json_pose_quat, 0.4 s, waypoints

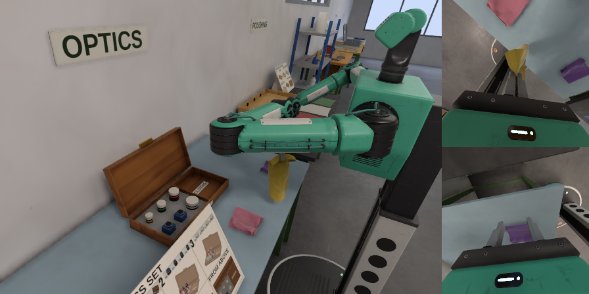R 432 -412 138, 1 14 -99, -100 0 -1, 50. L 340 58 271, -21 2 -98, 51 -85 -13, 2. Base. Camera 155 1039 829, 38 -79 -48, -88 -46 6
{"right": {"position": [0.432, -0.412, 0.138], "rotation": [0.053, -0.706, 0.705, 0.045], "gripper": 0.050}, "left": {"position": [0.340, 0.058, 0.271], "rotation": [0.039, -0.957, -0.271, 0.100], "gripper": 0.002}, "base": [0.000, 0.000, 0.000]}

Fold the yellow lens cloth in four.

{"left": {"position": [0.313, 0.054, 0.265], "rotation": [0.068, -0.905, -0.400, 0.130], "gripper": 0.000}}
